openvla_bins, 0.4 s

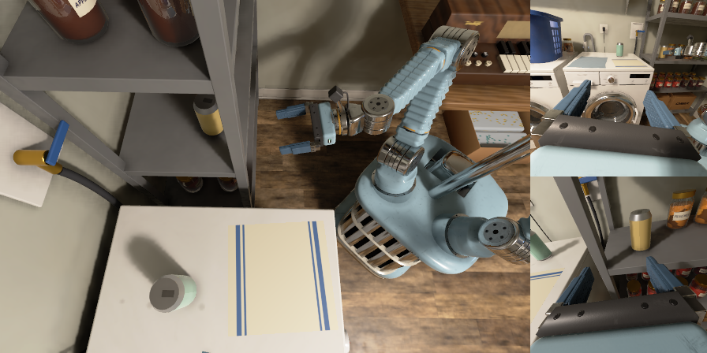R 45 -113 650, -97 14 19, -6 -93 37, 94. L 615 348 444, -99 -12 11, 16 -86 49, 94. Camera 645, 1 -37 -93

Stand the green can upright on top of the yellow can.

135 199 98 127 112 107 255 128 128 128 128 128 128 255
